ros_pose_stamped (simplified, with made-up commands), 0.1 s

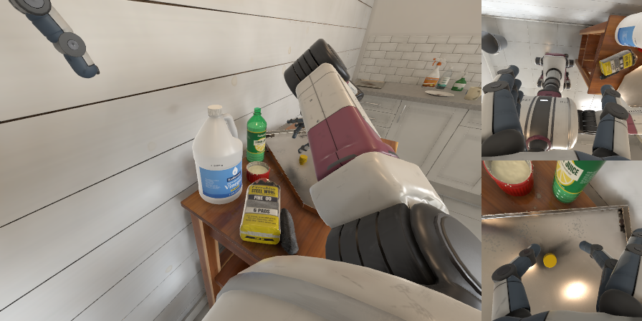R 380 -767 104, 53 15 -84, 67 -68 30, 63, tips 0 -44 145, 23 103 129, 0 37 147, -23 103 129. L 383 -67 444, 0 0 -100, 0 -100 0, 126, tips 0 76 145, 23 -74 147, 0 -74 147, -23 -74 147. Camera 133 -71 465, 52 -66 -54, -79 -61 0
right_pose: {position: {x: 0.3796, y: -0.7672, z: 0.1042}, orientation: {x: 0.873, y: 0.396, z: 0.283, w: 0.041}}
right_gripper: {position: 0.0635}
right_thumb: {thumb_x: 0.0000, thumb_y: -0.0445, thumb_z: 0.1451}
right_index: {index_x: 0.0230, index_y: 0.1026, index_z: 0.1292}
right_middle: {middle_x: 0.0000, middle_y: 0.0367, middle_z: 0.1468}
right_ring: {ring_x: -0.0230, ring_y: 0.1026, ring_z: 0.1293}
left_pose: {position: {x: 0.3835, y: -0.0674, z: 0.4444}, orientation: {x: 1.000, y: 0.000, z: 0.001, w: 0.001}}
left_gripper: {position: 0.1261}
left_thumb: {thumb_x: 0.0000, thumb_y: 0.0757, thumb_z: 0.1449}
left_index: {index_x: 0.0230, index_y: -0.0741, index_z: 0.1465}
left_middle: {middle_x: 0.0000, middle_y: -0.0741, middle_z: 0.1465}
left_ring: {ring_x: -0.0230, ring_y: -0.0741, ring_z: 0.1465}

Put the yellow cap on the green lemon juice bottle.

right_pose: {position: {x: 0.3709, y: -0.7719, z: 0.0972}, orientation: {x: 0.862, y: 0.477, z: 0.169, w: 0.044}}
right_gripper: {position: 0.0550}
right_thumb: {thumb_x: 0.0000, thumb_y: -0.0425, thumb_z: 0.1451}
right_index: {index_x: 0.0230, index_y: 0.1025, index_z: 0.1299}
right_middle: {middle_x: 0.0000, middle_y: 0.0297, middle_z: 0.1458}
right_ring: {ring_x: -0.0230, ring_y: 0.1025, ring_z: 0.1294}
left_pose: {position: {x: 0.3836, y: -0.0672, z: 0.4444}, orientation: {x: 1.000, y: 0.000, z: 0.000, w: 0.001}}
